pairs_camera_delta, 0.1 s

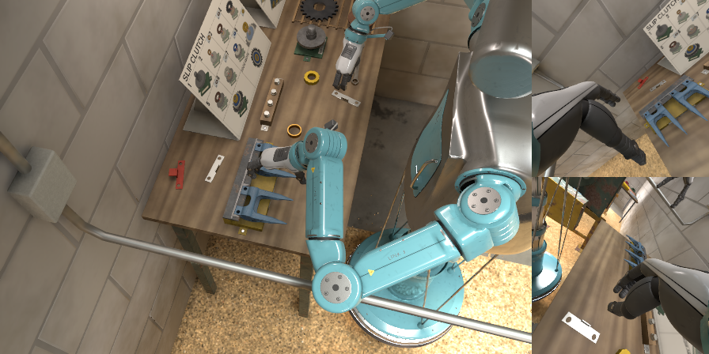R 244 -289 1587, 5 48 88, -55 75 -38, 19, tips 15 30 125, 21 64 126, 4 64 126. L 30 -3 1240, 5 48 88, 97 19 -16, 96, tips 15 12 123, 21 -106 124, 4 -106 125. Base. Camera 2256, -5 -48 -88

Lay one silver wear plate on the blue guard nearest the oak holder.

R: position x=+8 y=+1 z=+33 grip=+1 thumb thumb_x=+1 thumb_y=+0 thumb_z=+0 index index_x=+0 index_y=+0 index_z=+0 middle middle_x=+0 middle_y=+0 middle_z=+0 | L: position x=+0 y=+0 z=+0 | base forward=+0 left=+0 turn_left=+0.0
